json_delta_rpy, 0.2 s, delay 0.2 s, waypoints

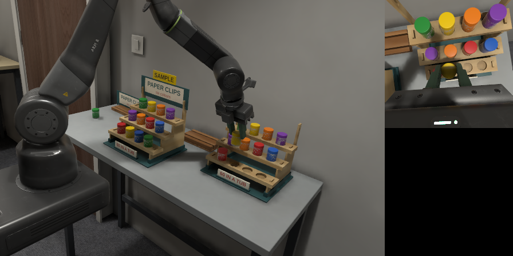R 542 -294 984, 43 -1 -90, -5 -100 -1, 32. Base. Camera -256 -732 1358, 73 57 -38, 64 -76 9

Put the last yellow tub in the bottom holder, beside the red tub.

{"arm": {"position": {"x": -5.9, "y": -12.2, "z": -40.6}, "rotation": {"roll": -0.4, "pitch": 0.3, "yaw": 3.2}, "grip": 0.26}, "base": {"forward": 0.0, "left": -0.2, "turn_left": 0.0}}
